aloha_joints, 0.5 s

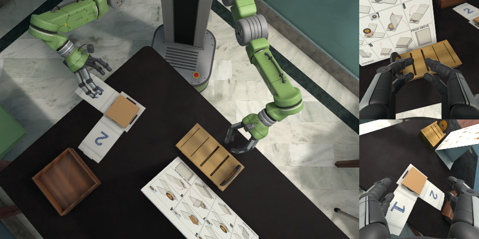R joints 27 -15 87 48 101 -138 31, 537 -229 1023, 36 61 -70, 86 8 50, 117, tips 19 -67 146, 18 66 147, -18 66 146, -18 -66 146. L joints 26 12 64 34 76 -106 50, 679 304 1003, 57 -47 -67, -75 -64 -18, 21, tips 19 19 147, 18 -19 147, -18 -19 146, -18 19 147. Torso joints 681. Base. Camera 810 119 1951, -19 -3 -98, -18 98 1
[0.461, 0.213, 1.123, 0.599, 1.331, -1.849, 0.879, 0.17, 0.019, 0.019, 0.147, 0.018, -0.019, 0.147, -0.018, -0.019, 0.146, -0.018, 0.019, 0.147, 0.472, -0.270, 1.511, 0.838, 1.759, -2.409, 0.537, 0.93, 0.019, -0.067, 0.146, 0.018, 0.066, 0.147, -0.018, 0.066, 0.146, -0.018, -0.066, 0.146, 0.681, 0.000, 0.000, 0.000]

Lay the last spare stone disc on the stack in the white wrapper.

[0.522, 0.507, 0.926, 0.397, 1.231, -1.739, 1.023, 0.17, 0.019, 0.019, 0.147, 0.018, -0.018, 0.147, -0.018, -0.019, 0.147, -0.018, 0.019, 0.147, 0.472, -0.270, 1.511, 0.837, 1.760, -2.410, 0.537, 0.93, 0.019, -0.067, 0.146, 0.018, 0.067, 0.147, -0.018, 0.066, 0.146, -0.018, -0.067, 0.147, 0.680, 0.000, 0.000, 0.000]
